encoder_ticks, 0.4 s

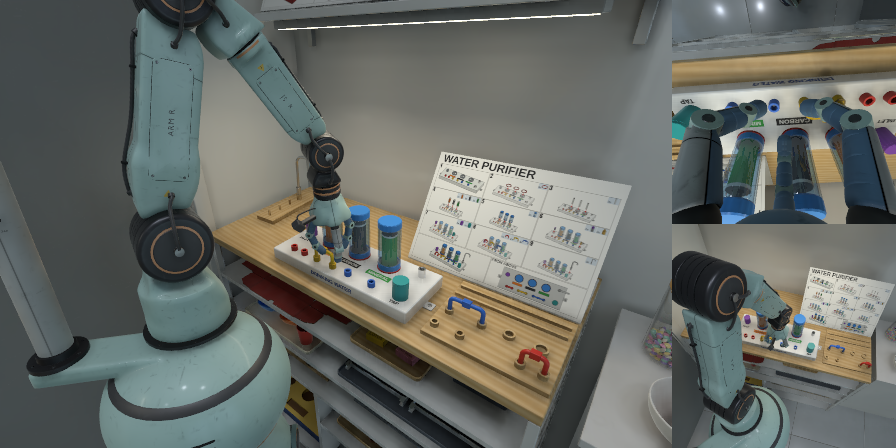R joints 64 7 139 17 28 -86, 142 -292 115, 6 -5 -100, 99 13 6, 43, tips 0 -29 146, 25 13 146, -27 16 146. Torso joints 293. Base. Camera -599 -226 591, 87 -9 -48, -13 -99 -5
2777,2129,3626,2241,2366,1074,43,0,-29,146,25,13,146,-27,16,146,293,0,0,2048

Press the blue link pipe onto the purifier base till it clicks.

2958,2226,3507,2215,2430,898,48,0,-31,146,28,16,146,-28,16,146,292,0,0,2048
